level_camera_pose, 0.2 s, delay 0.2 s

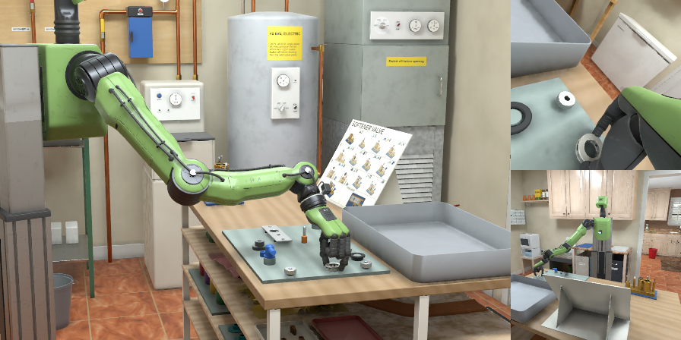R 193 555 1754, 0 100 0, 62 0 -78, 22, tips 15 20 124, 15 70 126, 6 44 72, -10 40 63. Base. Camera 1401, 0 18 98, 100 0 0
R548639688500600500562500422022t500500500i500500500m500500500r500500500 B500500500

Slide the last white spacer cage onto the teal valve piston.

R548638689500600500562500421007t500506499i501494499m500500496r500501497
